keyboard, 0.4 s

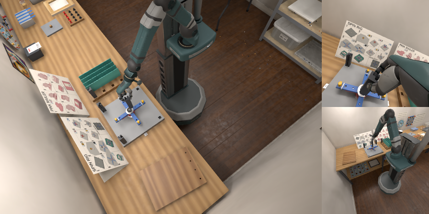R -293 1054 552, 11 96 -26, -93 1 -36, 12, tips 16 28 124, 16 65 125, 7 45 62. Base. Camera 2100, -7 90 42, 100 8 0

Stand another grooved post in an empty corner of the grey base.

> d84 f36 s18 k1 q5 l2 x12
